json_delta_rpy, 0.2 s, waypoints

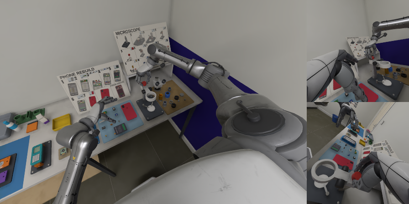R 696 -287 206, -1 -1 -100, 20 98 -2, 22, tips 16 33 133, 25 70 134, 6 72 135, -11 43 69. L 552 -32 223, 19 -65 -73, -80 34 -50, 104, tips 9 10 133, 25 -112 135, 7 -113 135, -11 -113 131. Base. Head -29 50. Camera 124 -40 741, 56 -31 -77, -49 -87 0

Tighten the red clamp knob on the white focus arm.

{"right": {"position": {"x": -1.1, "y": 1.4, "z": 0.9}, "rotation": {"roll": 0.4, "pitch": -0.5, "yaw": -29.5}, "grip": 0.07, "thumb": {"thumb_x": 2.6, "thumb_y": 26.8, "thumb_z": -10.4}, "index": {"index_x": -2.2, "index_y": -11.8, "index_z": -3.5}, "middle": {"middle_x": 0.1, "middle_y": -15.0, "middle_z": -5.9}, "ring": {"ring_x": 0.0, "ring_y": 0.0, "ring_z": -3.0}}, "left": {"position": {"x": 0.3, "y": 1.0, "z": 0.0}}, "head": {"pan": 0.2, "tilt": 0.0}}
